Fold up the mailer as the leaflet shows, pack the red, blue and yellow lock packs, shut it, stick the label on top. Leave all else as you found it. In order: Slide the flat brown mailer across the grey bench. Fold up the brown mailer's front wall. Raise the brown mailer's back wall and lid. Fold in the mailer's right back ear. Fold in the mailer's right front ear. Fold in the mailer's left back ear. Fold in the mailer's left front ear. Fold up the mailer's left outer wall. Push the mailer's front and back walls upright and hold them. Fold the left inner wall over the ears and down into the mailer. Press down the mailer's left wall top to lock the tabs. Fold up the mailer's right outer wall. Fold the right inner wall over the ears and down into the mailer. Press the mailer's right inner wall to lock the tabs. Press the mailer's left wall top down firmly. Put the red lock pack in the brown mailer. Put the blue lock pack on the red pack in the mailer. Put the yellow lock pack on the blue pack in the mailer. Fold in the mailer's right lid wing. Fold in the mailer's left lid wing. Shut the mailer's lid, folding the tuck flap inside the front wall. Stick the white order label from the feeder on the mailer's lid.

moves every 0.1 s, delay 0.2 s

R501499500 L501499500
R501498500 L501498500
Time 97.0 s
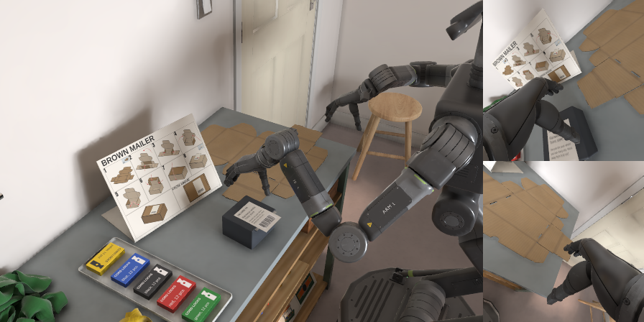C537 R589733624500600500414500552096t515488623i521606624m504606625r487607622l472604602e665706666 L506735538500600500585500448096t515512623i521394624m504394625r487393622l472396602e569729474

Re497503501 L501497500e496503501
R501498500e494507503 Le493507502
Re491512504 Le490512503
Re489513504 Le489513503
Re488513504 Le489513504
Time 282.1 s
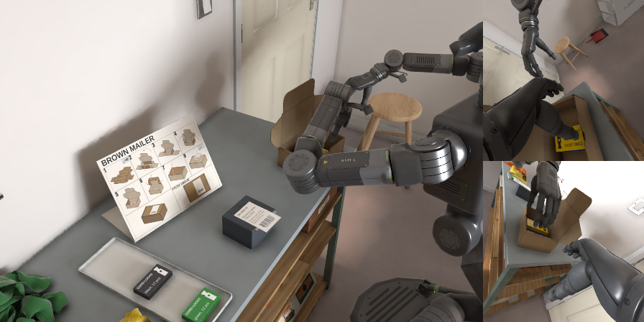C537 R596735661466593485415463463096t515489623i521603625m504605625r487606621l473600605e704695653 L577734606491600501457497410096t515511623i521395624m503395625r488396621l472397603e542709517

R459494502500494500500 L462511470494492497500
R464495483501495500500 L468520474494494497500
R477496480 L481526484496496499500
L493528493
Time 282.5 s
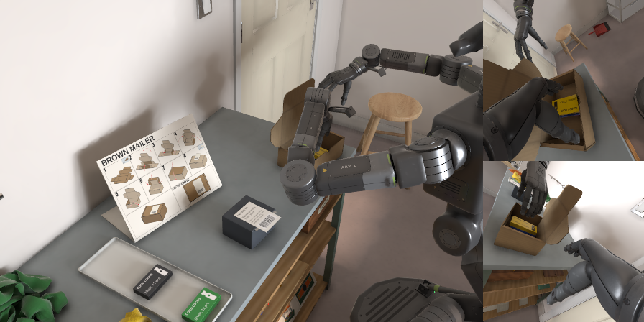C537 R580733663467593482419462455096t515488623i521606624m504606625r487607621l473601604e683695650 L562738595496600492466491406096t515512623i521394624m503394625r488393621l472396602e540708503

L501524499
L502516501
L502508501t501500501
L501507499
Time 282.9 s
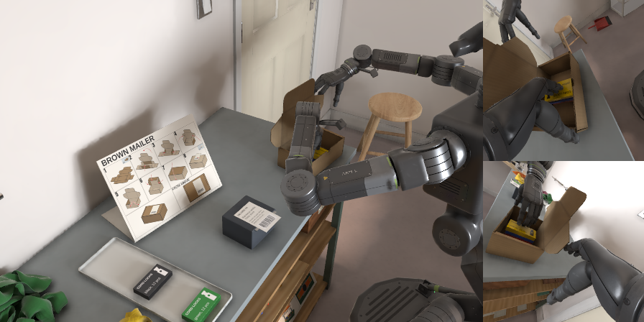C537 R577733660467593482419463455096t515488623i521606624m504606625r487607621l473601604e681695650 L560746593497600491468490406096t514513622i521394624m504395625r488393621l472395602e541711500

Lt501498501m500498501
Lt501497501
Lt501496501
hold
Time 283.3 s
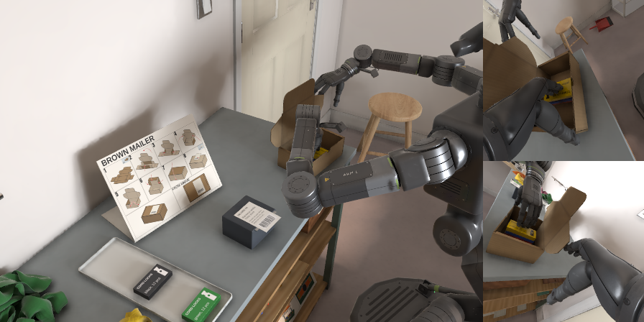C537 R577733660467593482419463455096t515488623i521606624m504606625r487607621l473601604e681695650 L560747593497600493468492406096t515515622i521394624m504395625r488393621l472395602e541712500

L502506499497500500500t501496501m500497501
Lt502496501
Lt502496501m500497502
Lt502495501
hold
R501499500 Lt501496501
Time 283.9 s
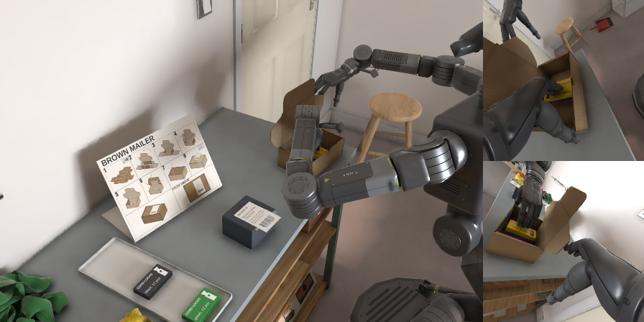C537 R577733660467593482419463455096t515488623i521606624m504606625r487607621l473601604e681695650 L560746593497600493468493406096t515512622i521394624m505394625r488393621l472395602e541712499

hold
Lm499500501
hold
Lm499500500
Lm499501500
hold
Lt500496501
hold
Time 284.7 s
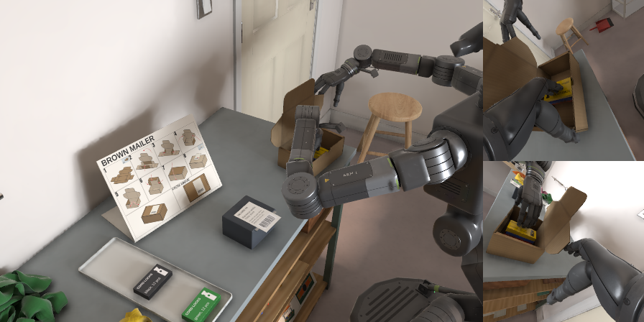C537 R577733660467593482419463455096t515488623i521606624m504606625r487607621l473601604e681695650 L560747593497600493468492406096t515512623i521394624m504392625r488393621l472395602e541712499

Lm499502501
hold
hold
Lm500503502
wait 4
Lm500504502
hold
Lt501496501
L502506499
hold
Lm499505502
hold
hold
hold
Lm500505501
hold
hold
Re498510499
Re498517497
Re497520496 Lm500506502
